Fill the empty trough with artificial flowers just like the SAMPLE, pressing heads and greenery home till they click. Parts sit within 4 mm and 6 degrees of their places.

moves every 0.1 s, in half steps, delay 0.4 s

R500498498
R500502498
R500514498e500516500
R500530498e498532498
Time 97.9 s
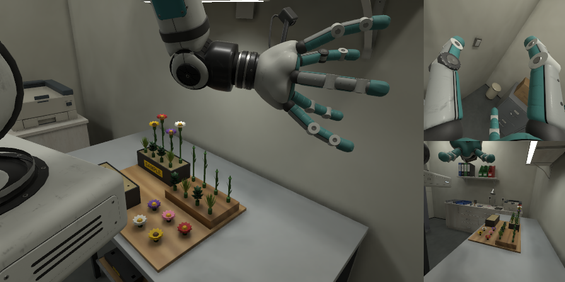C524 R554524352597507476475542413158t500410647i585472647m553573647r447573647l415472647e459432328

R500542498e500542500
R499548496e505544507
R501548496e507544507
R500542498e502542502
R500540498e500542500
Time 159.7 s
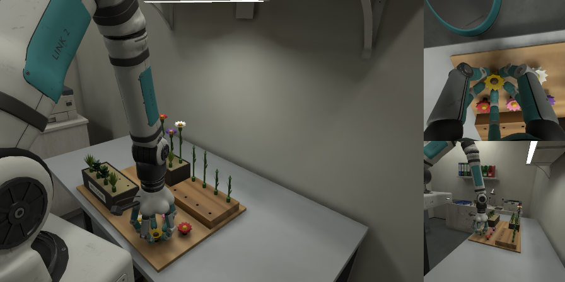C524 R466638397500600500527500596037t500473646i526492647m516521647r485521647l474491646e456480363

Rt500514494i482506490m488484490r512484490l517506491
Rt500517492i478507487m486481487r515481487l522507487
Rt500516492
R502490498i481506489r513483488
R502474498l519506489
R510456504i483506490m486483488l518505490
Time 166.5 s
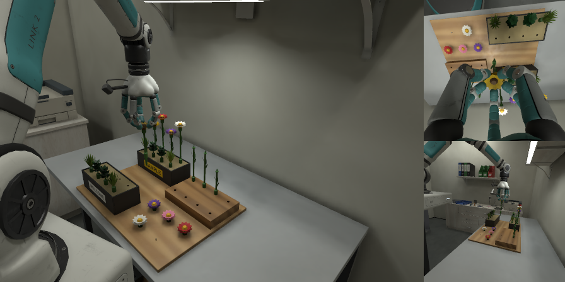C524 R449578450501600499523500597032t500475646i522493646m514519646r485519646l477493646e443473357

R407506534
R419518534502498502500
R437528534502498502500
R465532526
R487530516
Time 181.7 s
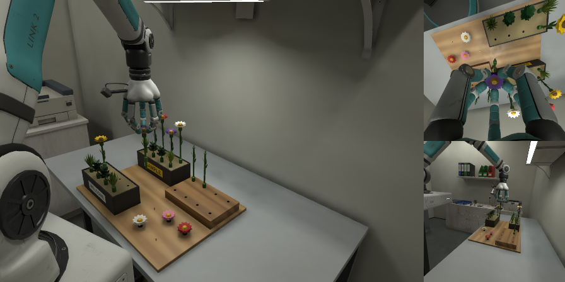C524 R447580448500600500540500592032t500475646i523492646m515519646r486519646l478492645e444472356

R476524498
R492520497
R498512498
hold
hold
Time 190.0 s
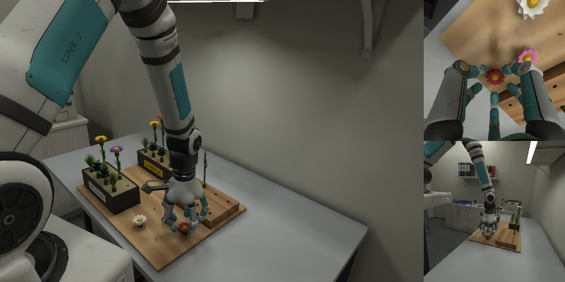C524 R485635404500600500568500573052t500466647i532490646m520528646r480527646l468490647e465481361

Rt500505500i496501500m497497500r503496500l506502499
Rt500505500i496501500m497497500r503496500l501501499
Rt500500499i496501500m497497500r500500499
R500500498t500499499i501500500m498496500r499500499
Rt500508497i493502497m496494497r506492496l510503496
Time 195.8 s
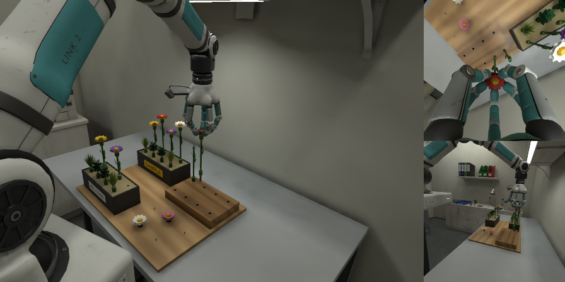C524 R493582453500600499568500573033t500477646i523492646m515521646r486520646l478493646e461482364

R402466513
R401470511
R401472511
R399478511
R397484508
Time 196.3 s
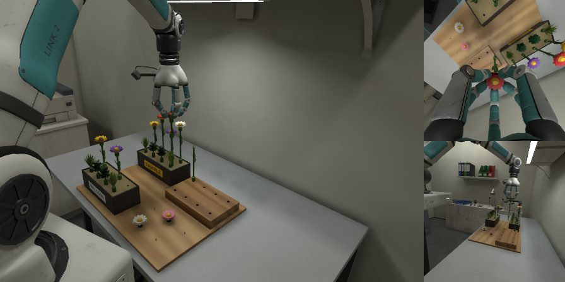C524 R467570458501600499568500573033t500477646i523492646m515521646r486520646l478493646e450477362

R396490504502500500500
R399500498
R414514491
R433526486
R460530483
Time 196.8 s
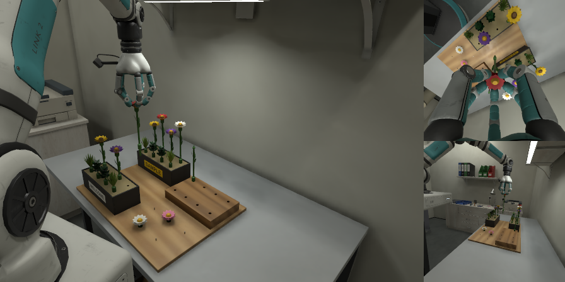C524 R439564461501600499568500573033t500477646i523492646m515521646r486520646l478493646e440477362

R485530483
R496522489502500502500
R499514496
hold
hold
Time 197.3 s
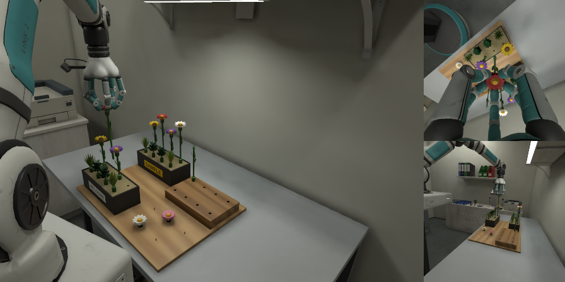C524 R418568460501600499568500573033t500477646i523492646m515521646r486520646l478493646e432478363

hold
hold
hold
hold
hold
R501516496
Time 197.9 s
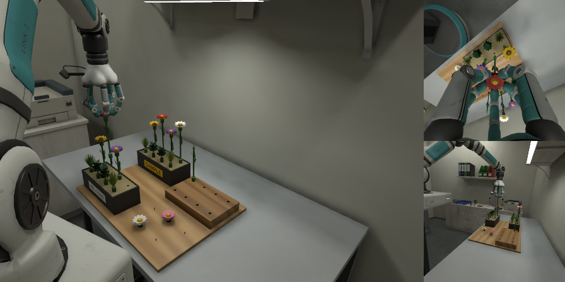C524 R417573459500600500568500573033t500477646i523492646m515521646r486520646l478493646e432478363

R501534496498500500500
R500534498
R500524498
R501516496
R501512496
R501510496i485503493r512487491
R501508496
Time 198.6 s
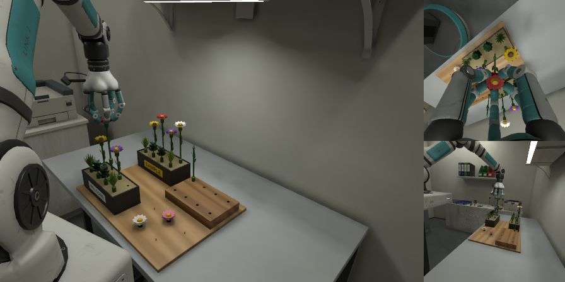C524 R417579459500600499568501573033t500477646i523492646m515521646r486520646l478493646e431480365

R501504496
hold
hold
R502498498
R502500498
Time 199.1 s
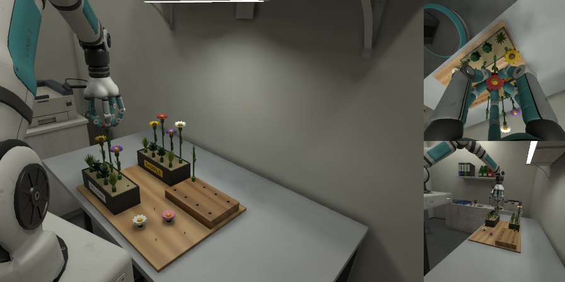C524 R417583459500600499568501573033t500477646i523492646m515521646r486520646l478493646e431481366

R501512496
R501522496
R500522498
R500514498
R501508496
R501504496
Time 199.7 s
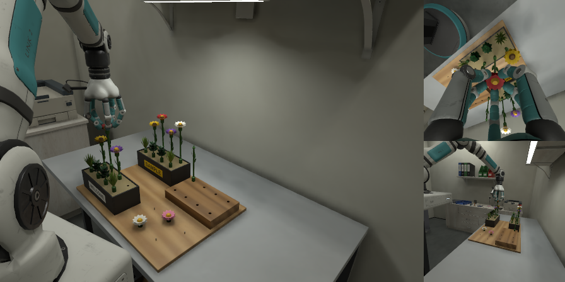C524 R417584459500600499568501573033t500477646i523492646m515521646r486520646l478493646e431481366

Rt500513494i483503492m489487492r513485490l516505492
Rt500515492i481504490m488485490r515484488l518505490
Rt500516492i479505489m486483489r516482487l520506489
hold
Rt500513494i484504492m489487492r512486491l515504492
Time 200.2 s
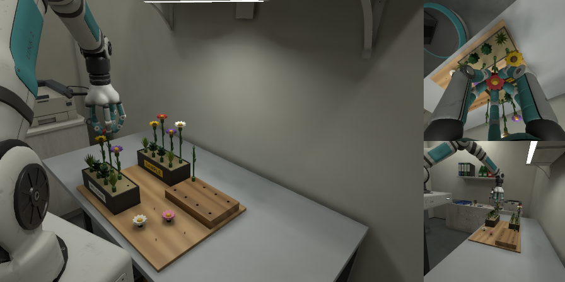C524 R417588459500600499568500573033t500477646i523492646m515521646r486520646l478493646e431482367

Rt500504499i494501498m496496498r504495498l505502498
R503502496t500499500i501500500m500501500r500501500l499500500
R503500496r500501500
R501498496i501500500m500501500
Rt500499500m500501500r500501500l499500500
Rt500497500i502499500m502502500r499502500l497499500
Rt500496500i504498500m502503500r498503500l496498500
Rr498503499
Rt500498500i502499500m501501500r499501500l497499500
Rt500499500
R502494498t500498499i501500500m501501500r499501500l497499500
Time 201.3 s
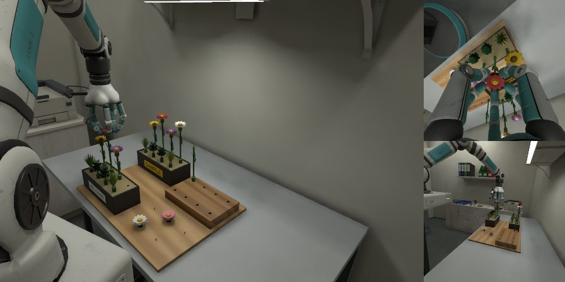C524 R417588458500600499568501573038t500474647i526492646m516523646r484522647l476492646e431482367

R503480496t500495500i504499501m502503501r497503500l495499500
R503466494
R509462483l497499500
R520468469
R535486449
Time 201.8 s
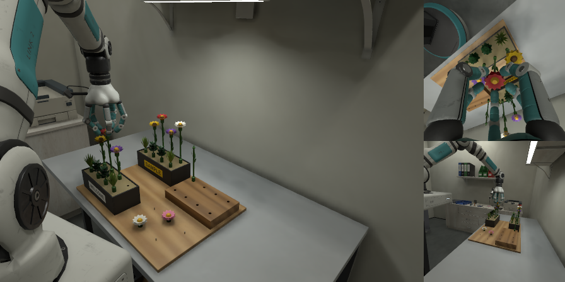C524 R417587459500600499568501573045t500470646i529490646m518525646r483525647l471491646e431482367

R548508433
R554528424
R552540422
R552548424
R551554428
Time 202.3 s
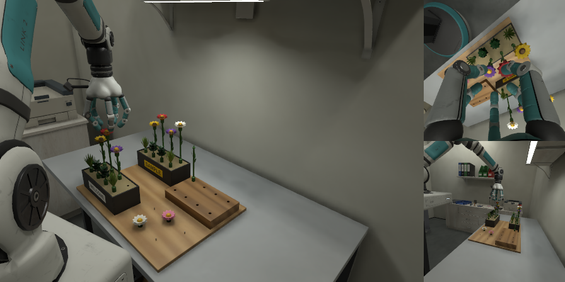C524 R423581450500600499568500573052t500466647i532490647m520527647r480527647l468490646e433476360

R549558431
R546562433
R544566435502500500500
R543570439
R539574442
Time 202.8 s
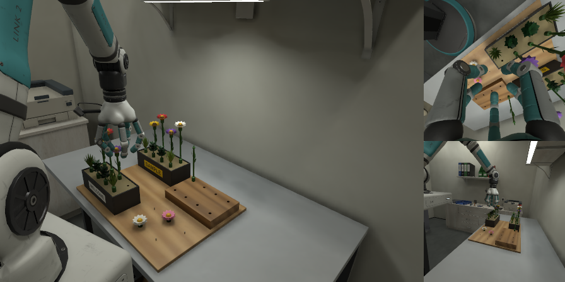C524 R437594431500600499568501573052t500466647i532490647m520527647r480527647l468490646e439469351

R533580449
R525582464
R516578476
R508560489
R501540494
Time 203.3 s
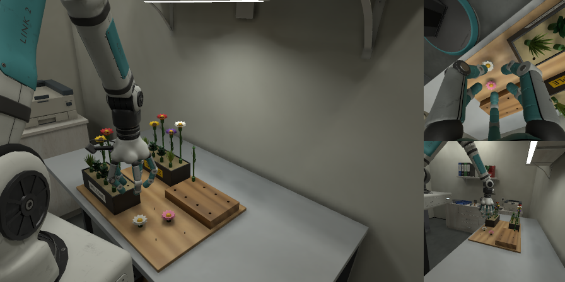C524 R447612416500600500568500573052t500466647i532490647m520527647r480527647l468490646e443470352

R500524498
R500512498
R500504498
hold
hold
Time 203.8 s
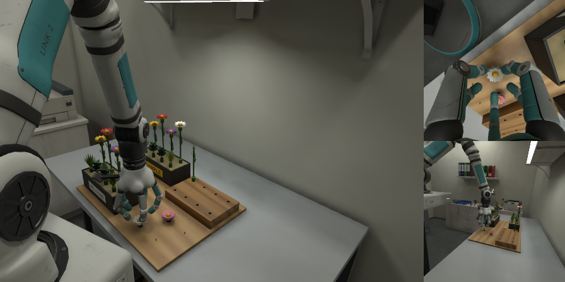C524 R451632410500600500568500573052t500466647i532490647m520527647r480527647l468490646e446478363

hold
R502514500t500504500i496501500m498497500r502497500l503501500
R502528500t500505500i495502500m497495500r503496500l504501500
R500524500t500505500i495502500r503496500
R500512498t500505500i495502500m496495500r503496500l504501500
R501504496t500505500i495502500m496496500r503496500l504501500
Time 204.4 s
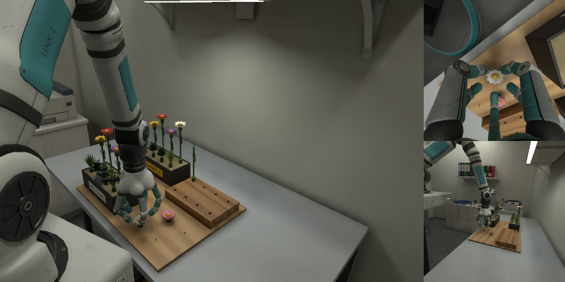C524 R451633411500600500568500573052t500466647i532490647m520527647r480527647l468490646e446479364

Rt500505500i495502500m496496500r503496500l504502500
Rt500505500i494502500m496495500r503496500l504502500
Rt500500499i499500499m500499499r500500499l504502500
Ri499500499r500500499l505501500
Rt500506498i492502497m495493497r505494497l505501498
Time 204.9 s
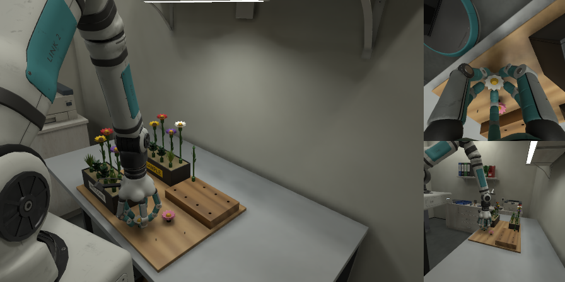C524 R451638411500600500568500573037t500474647i525492647m515521647r484522647l473491646e447483368

Rt500513495i484505492m489486492r510486493l512504493
Rt500514494i481506491m488483491r511484491l515505491
R500496498r511485492l515505492
R500482498t500513494l513504493
R502464500i484504492m490486491l512504494
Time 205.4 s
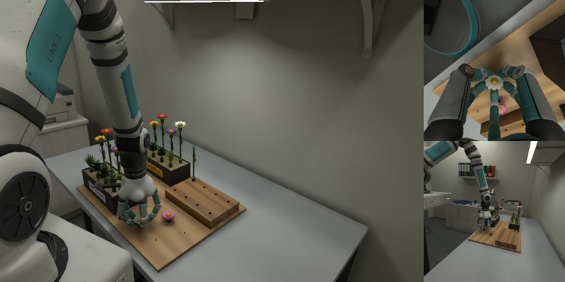C524 R451638411500600500568500573035t500475647i523493647m515520647r485521647l476492647e447483368

R508440510
R519422522
R530416536l509504495
R536418547t500514494i484504492m491486492r512486491l510504495
R541422556t500515493i482505490m489484490r514484489l512505494
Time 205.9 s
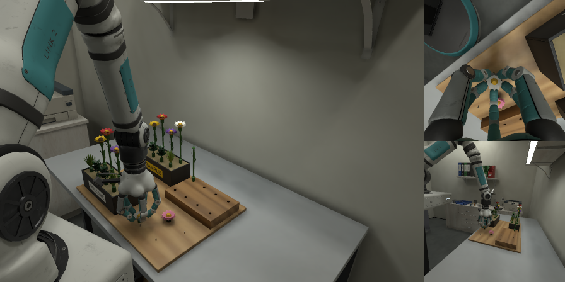C524 R451633411500600500568500573031t500476646i521494646m513518646r485519646l480493645e447480366

R545428559t500513494i485504492m491486492r512487491l508503496
R546432561
R548434561
R550438564l507503496
R551440566
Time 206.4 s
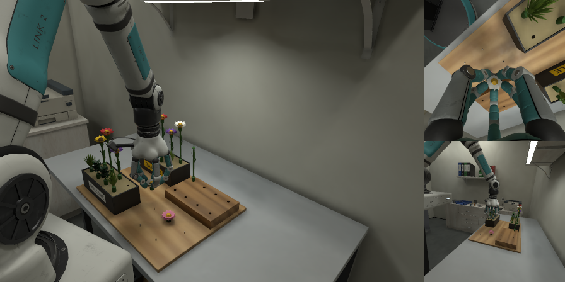C524 R460611424500600500568500573030t500477647i521494646m513518646r485519646l481494645e449473356

R551444568
R553448570
R553454570
R551462568t500514493i484504491m491485491r513486490l508503496
R541480554
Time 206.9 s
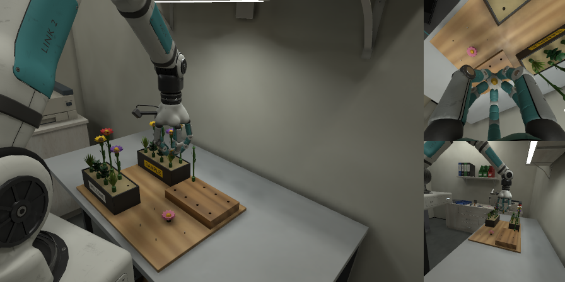C524 R474594442500600500568500573030t500477647i521494646m513518646r485519646l481494645e453475358

R530498538t500516492i482505490m489484489r514484489l510504495
R517514519t500517491i480506489m488482488r515482488l512504494
R506524503t500513493i485504492m491487491r512487491l506502497
R500520498m491487492
R500512498
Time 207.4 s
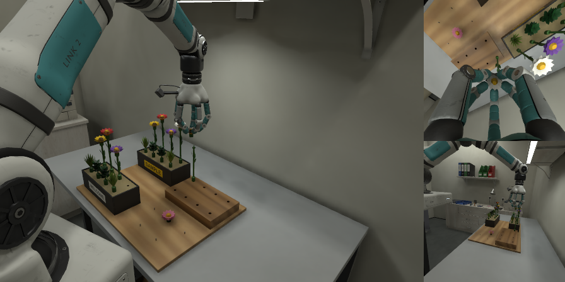C524 R487585460500600500568501573030t500477647i521493646m513517646r486519646l481494645e459485368

R500506498l505502497
R501502496
hold
hold
hold
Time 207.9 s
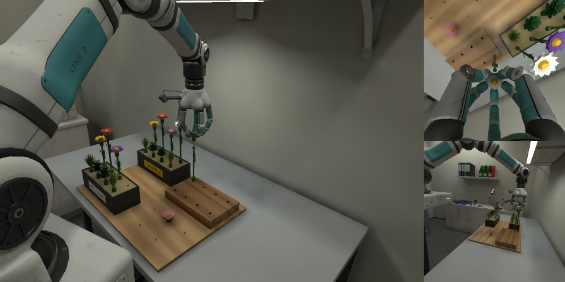C524 R488590462500600500568500573030t500476646i521493646m513518646r485519646l480494645e460489371

R502504500496500499500
R502510500492500497500t500515493m490485491r513486491l509503497
R500514500
R500512498498500500500i483506491m489484490r514485490l511503496
R501510496t500516492i482506491m489483490r514485489l512503495
R501508496i482506490m488483489r514484489l513503494
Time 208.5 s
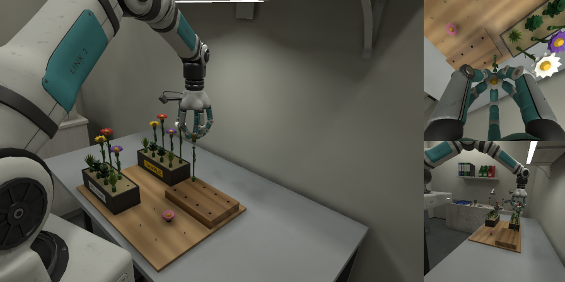C524 R488591462500600498568501573032t500476647i522493646m514519647r485520646l478493645e460490372

R501512496
R501516496i481507489m487482488r515483488
R499520494t500518491i479507488m486481487r516482487l516504493
R499522494t500519490i478508487m485480486r517481486l517504492
R501516494
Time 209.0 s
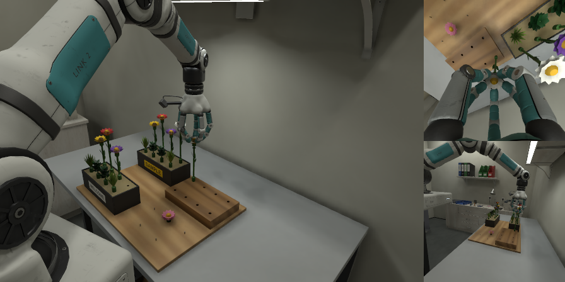C524 R488594463501600496569502573032t500476647i522492647m514519647r485520647l477493646e461493374

hold
Rr516481486
hold
R499512494
R499500494
R499482494l516503493
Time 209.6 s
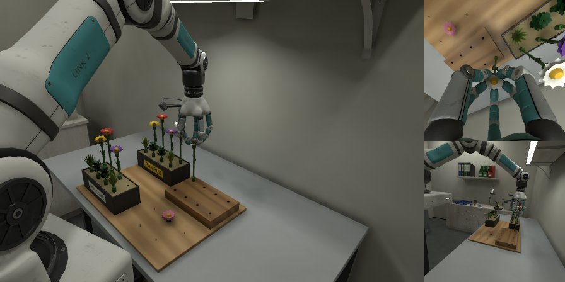C524 R488596462501600497569501573032t500476647i521493646m514519647r485520647l477493646e461493375

R501456496
R499432496
R484432489
R467442482
R446446474502500500500
R427450465
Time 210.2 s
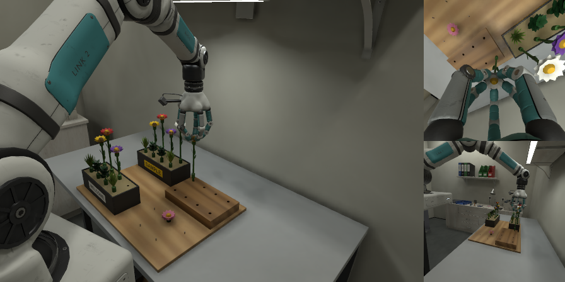C524 R488590462501600496569502573032t500476647i521493646m514519647r485520647l477493646e460491373

R417454461
R416460459502500502500
R414468458
R412472458
R410478460502500500500
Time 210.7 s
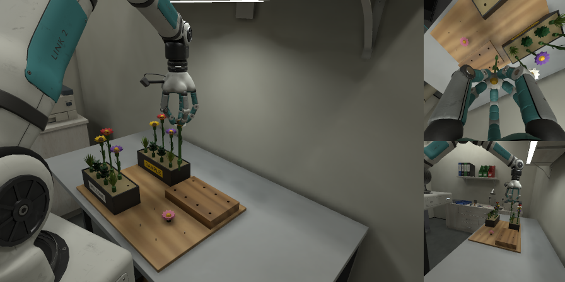C524 R474575456501600497568501573032t500476647i521493646m514519647r485520647l477493646e454480364

R412484458i479509488m484481486r516480486l517502493
R421494462
R435506468502500502500
R457518478t499519489m485480486r517481485l517503492
R480522488
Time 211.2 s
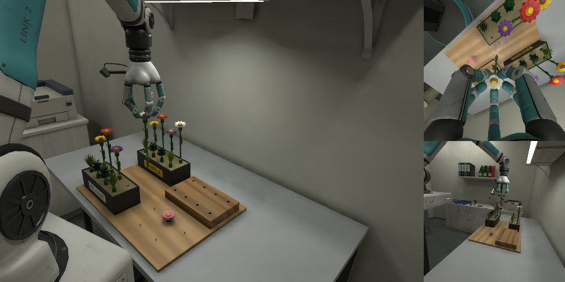C524 R449568445501600499568500573032t500476647i521493646m514519647r485520647l477493646e444469351

R495520495
R501512496
R503504496
Rt499519489i479507488m486479486r518481485l517504492
hold
